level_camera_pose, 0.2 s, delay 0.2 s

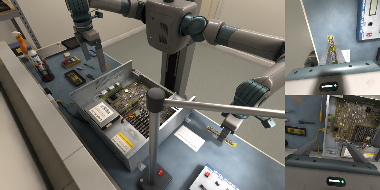R -240 421 636, 0 100 0, 70 0 -72, 128. L 323 612 346, -1 100 1, -70 0 -71, 24. Camera 677, -2 71 70, 100 3 0
R440605409500600500570500428128 L581653336499600501430500429024

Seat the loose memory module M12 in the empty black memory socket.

L564636345494600507454503411000
